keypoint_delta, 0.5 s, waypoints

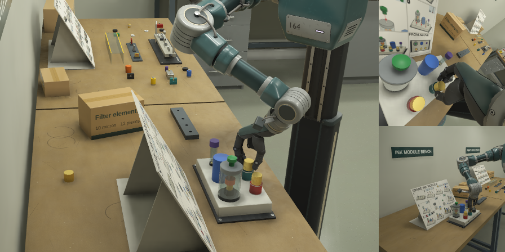R 191 717 1302, 0 100 -1, -69 1 73, 27, tips 15 26 124, 24 67 125, 6 68 125, -10 39 65, -21 40 59. Base. Camera 803, 2 43 90, 100 -5 0

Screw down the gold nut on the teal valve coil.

R501500500491500527508500473t501515497i499491498m501491498r500501499l500500499 B500500500
